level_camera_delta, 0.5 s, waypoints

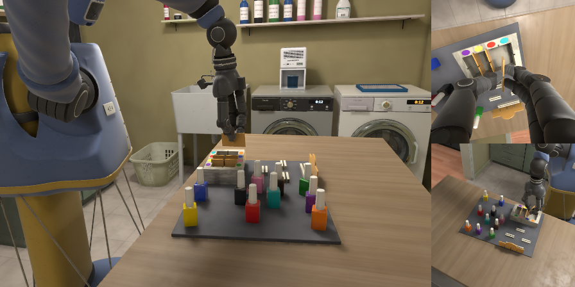R 40 232 863, 9 99 5, 46 -9 88, 0, tips 0 -10 176, 15 9 178, -15 10 177. Base. Camera 348, -1 29 96, 100 3 0

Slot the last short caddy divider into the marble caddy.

R480518512500462499501t500519491i500484493m500484493 B500500500
